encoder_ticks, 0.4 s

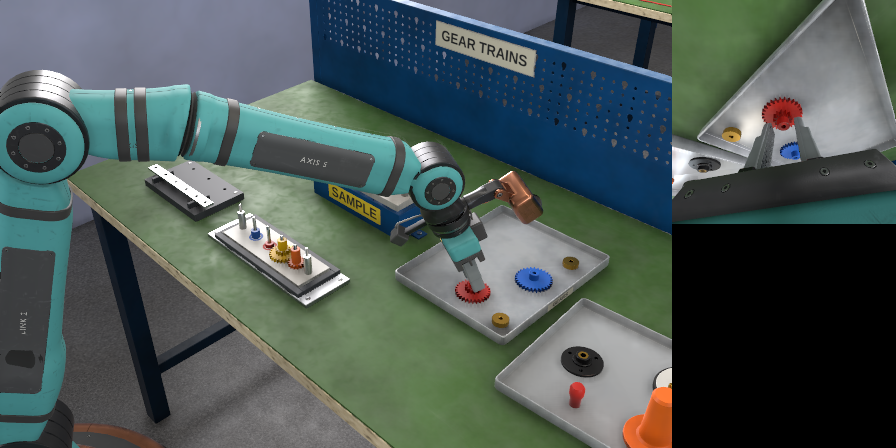R joints 53 12 100 0 47 0, 525 -620 39, 21 -28 -94, 80 60 0, 29. Camera -459 -861 834, 74 37 -56, 42 -91 -5
2654,2183,3185,2050,2587,2047,29

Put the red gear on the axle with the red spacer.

2653,2185,3189,2050,2580,2048,29
